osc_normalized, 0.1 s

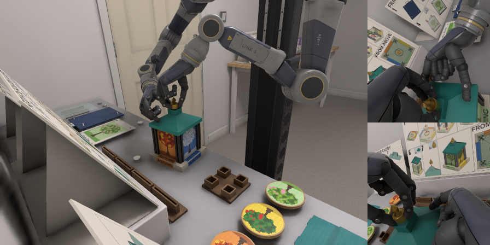R 384 -125 927, -10 88 -47, 99 11 0, 54, tips 18 -1 124, 16 94 125, 7 44 73, -10 41 65, -22 39 58. L 380 -89 969, -1 0 -100, -69 73 1, 16, tips 16 -30 124, 24 -62 125, 6 -61 125, -10 -40 62, -21 -39 55. Base. Camera 814 391 1204, -63 -65 -42, -69 72 -6

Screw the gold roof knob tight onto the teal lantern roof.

[0.000, 0.000, 0.000, 0.000, 0.000, 0.000, -0.10, 0.000, 0.000, 0.000, 0.000, 0.000, 0.000, 0.000, 0.000, 0.000, 0.000, 0.000, 0.000, 0.000, 0.000, 0.000, 0.000, 0.000, 0.000, 0.002, 0.001, -0.328, 0.97, 0.000, 0.000, 0.000, 0.000, 0.000, 0.000, 0.000, 0.000, 0.000, 0.000, 0.000, -0.008, 0.000, 0.000, 0.000, 0.000, 0.000, 0.000]
